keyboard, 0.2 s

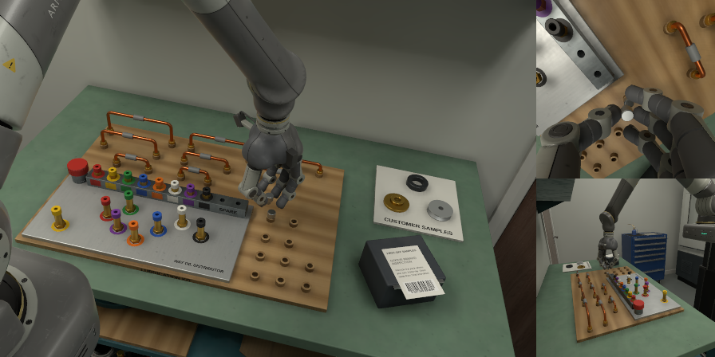R 64 667 724, 5 100 5, 76 -7 64, 14, tips 0 -18 175, 30 8 177, 0 20 179, -30 8 177. Base. Camera 758, 6 65 75, 100 -9 0

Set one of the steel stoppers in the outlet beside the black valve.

> a41 r6 w6 x14
